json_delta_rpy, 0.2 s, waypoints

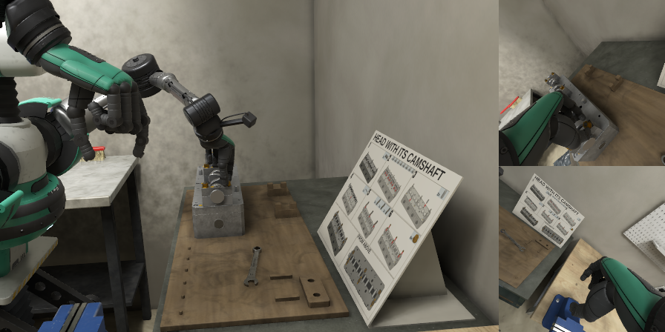R 348 -346 1216, 0 0 -100, 100 1 0, 30, tips 15 16 125, 15 78 126, 6 44 74, -10 40 66, -22 39 59. L 490 178 1012, 1 5 -100, -27 -96 -5, 7, tips 15 -31 124, 16 -62 126, 7 -44 74, -10 -41 66, -22 -39 59. Base. Camera 492 -945 1341, 5 97 -26, 100 -6 -5

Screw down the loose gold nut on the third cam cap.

{"right": {"position": {"x": 0.1, "y": -0.7, "z": -0.3}, "thumb": {"thumb_x": 0.0, "thumb_y": 0.1, "thumb_z": 0.0}, "middle": {"middle_x": -0.1, "middle_y": 0.3, "middle_z": 0.2}, "ring": {"ring_x": 0.0, "ring_y": 0.0, "ring_z": 0.1}, "little": {"little_x": 0.2, "little_y": 0.0, "little_z": 0.0}}, "left": {"position": {"x": 0.2, "y": -0.5, "z": -0.1}, "rotation": {"roll": 0.1, "pitch": 0.1, "yaw": -0.1}, "grip": 0.04, "thumb": {"thumb_x": 0.0, "thumb_y": -2.0, "thumb_z": 0.0}, "index": {"index_x": 0.0, "index_y": 4.0, "index_z": 0.0}, "middle": {"middle_x": 0.0, "middle_y": -0.1, "middle_z": 0.3}, "ring": {"ring_x": 0.0, "ring_y": -0.2, "ring_z": 0.2}, "little": {"little_x": 0.7, "little_y": -0.6, "little_z": 0.4}}, "base": {"forward": 0.0, "left": 0.1, "turn_left": 0.0}}
